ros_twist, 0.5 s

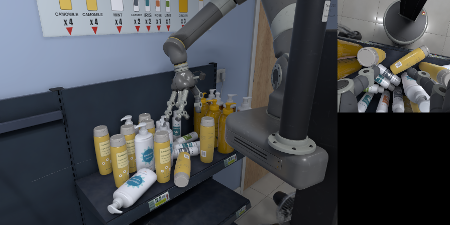R 468 93 266, -22 -15 -96, -40 91 -5, 57, tips 0 -42 176, 30 123 159, 0 39 178, -30 125 157. Base. Camera -368 568 601, 86 -38 -33, -41 -91 -3

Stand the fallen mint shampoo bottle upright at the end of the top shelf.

twist: {linear: {x: -0.086, y: 0.275, z: -0.008}, angular: {x: 0.21, y: -0.27, z: 1.37}}
gripper: {position: 0.039}
thumb: {thumb_x: 0.000, thumb_y: 0.026, thumb_z: -0.003}
index: {index_x: 0.000, index_y: -0.002, index_z: 0.002}
middle: {middle_x: 0.000, middle_y: -0.032, middle_z: -0.003}
ring: {ring_x: 0.000, ring_y: -0.002, ring_z: 0.002}
cmd_vel: {linear: {x: 0.000, y: 0.000}, angular: {z: 0.000}}
